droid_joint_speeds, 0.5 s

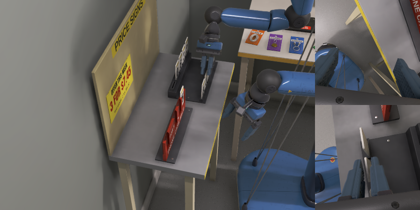R joints 0 -7 105 33 -89 105, 419 -96 100, 12 55 -83, 97 -23 0, 15. L joints 5 -32 132 3 -78 -144, 322 225 130, 38 -2 -93, 60 -76 26, 94. Torso joints 831. Base. Camera 466 1259 1246, 8 -71 -70, -100 -7 -5

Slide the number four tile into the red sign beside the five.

[0.00, 0.00, -0.04, 0.00, 0.03, -0.02, 1.00, 0.00, 0.00, 0.00, 0.00, 0.00, 0.00, 0.00, 0.000, 0.000, 0.000, 0.000]
